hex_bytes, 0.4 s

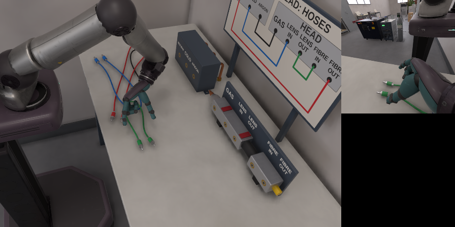R -47 785 680, 23 76 -61, -94 0 -35, 64, tips 15 -8 124, 15 97 125, 6 44 75, -10 40 66, -21 39 60. Base. Camera 874, 6 74 67, 100 -9 0

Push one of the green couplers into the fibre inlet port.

734800A028127ED814A648038CD75C80D72C72A800800800800800800800800800800800800
